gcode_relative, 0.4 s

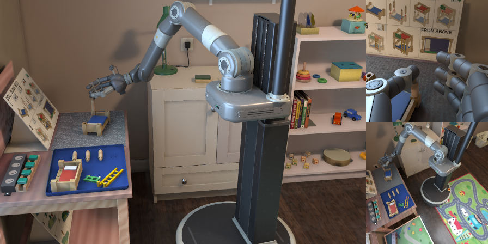R 606 -512 146, 94 -3 -33, -4 -100 -1, 27, tips 0 -26 175, 30 24 178, 0 25 178, -30 24 178. Base. Camera 736 1561 933, -25 -87 -42, -96 28 1

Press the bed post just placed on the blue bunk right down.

G91 G1 X-0.3 Y-0.5 Z9.5 A-0.1 B-0.2 C0.0 S28.5
